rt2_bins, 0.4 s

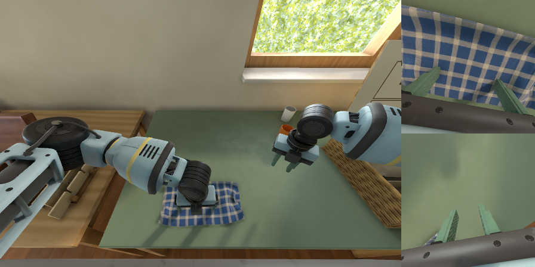R 456 -296 102, 0 -1 -100, -51 -86 1, 40. L 343 14 14, 1 0 -100, 3 -100 0, 105. Base. Head 0 45. Camera 189 0 531, 71 0 -70, 0 -100 0

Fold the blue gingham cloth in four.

0 128 128 128 128 128 128 162 107 127 128 128 129 126 11 128 128 128 128 128
